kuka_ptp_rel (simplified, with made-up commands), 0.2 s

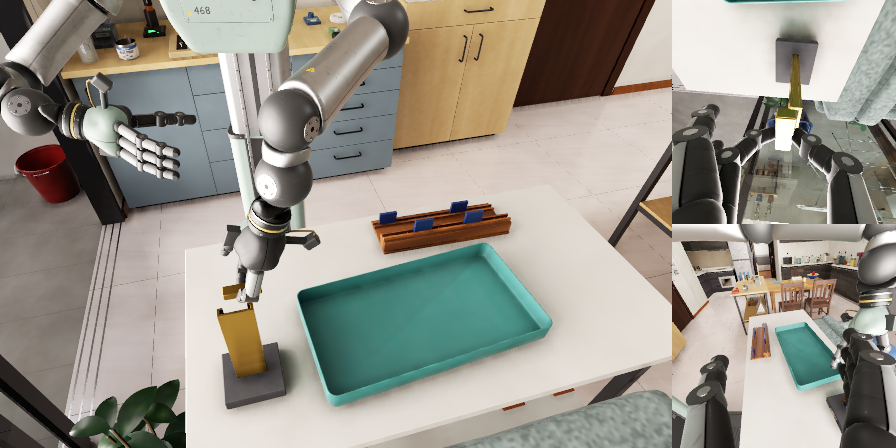R joints 36 43 -27 109 -66 26 137, 486 -44 440, -5 96 -26, 100 6 2, 126, tips 0 -75 145, 23 74 147, 0 74 147, -23 74 147. L joints 86 16 -92 50 -71 16 -41, 693 75 287, 4 -37 -93, 97 22 -5, 13, tips 0 16 144, 23 -79 145, 0 -14 146, -23 -80 145. Torso joints 931. Camera 1131 227 843, -73 1 -69, 1 100 0

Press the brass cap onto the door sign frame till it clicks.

R: PTP_REL {A1 -0.02, A2 -0.04, A3 0.01, A4 0.16, A5 0.03, A6 -0.13, A7 0.11}
L: PTP_REL {A1 0.41, A2 -4.07, A3 -1.88, A4 -6.85, A5 0.22, A6 2.55, A7 -2.18}
L: GRIP(0.0)
